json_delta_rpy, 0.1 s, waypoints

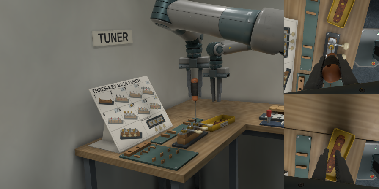R 475 -414 127, 0 0 -100, -99 14 0, 18. L 507 -166 204, 0 1 -100, -98 -18 0, 33. Base. Camera 67 1153 475, 47 -86 -19, -88 -46 -6

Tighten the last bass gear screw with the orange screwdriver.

{"right": {"position": {"x": 0.1, "y": -0.3, "z": 0.1}, "rotation": {"roll": -0.4, "pitch": 0.1, "yaw": -0.2}, "grip": 0.13}, "left": {"position": {"x": 0.3, "y": -0.2, "z": 0.9}, "rotation": {"roll": 0.1, "pitch": 0.0, "yaw": 38.0}, "grip": 0.18}, "base": {"forward": 0.4, "left": -0.7, "turn_left": 0.0}}
